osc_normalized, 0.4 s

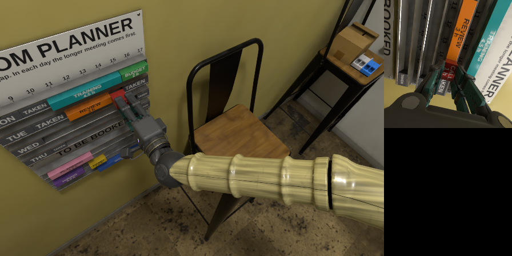R 997 73 1108, 95 30 -1, 1 0 100, 25. Base. Camera 574 82 1633, 48 -26 -84, -31 -94 11

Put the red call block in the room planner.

[0.052, 0.018, -0.002, 0.000, 0.000, 0.000, 1.00, 0.000, 0.000, 0.000]
